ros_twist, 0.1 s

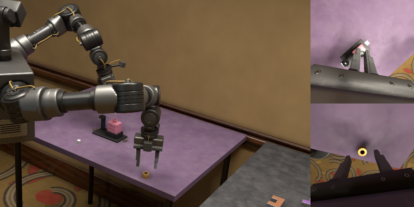R 535 -320 58, 0 0 -100, 87 -50 0, 58. L 537 51 196, 39 -15 -91, -36 -93 0, 11. Base. Camera -154 -1692 908, 42 83 -36, 90 -42 9

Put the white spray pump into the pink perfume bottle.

right_twist: {linear: {x: 0.000, y: 0.000, z: 0.000}, angular: {x: 0.00, y: 0.00, z: 0.00}}
right_gripper: {position: 0.058}
left_twist: {linear: {x: 0.000, y: 0.000, z: 0.000}, angular: {x: 0.00, y: 0.00, z: 0.00}}
left_gripper: {position: 0.007}
cmd_vel: {linear: {x: 0.000, y: 0.000}, angular: {z: 0.00}}
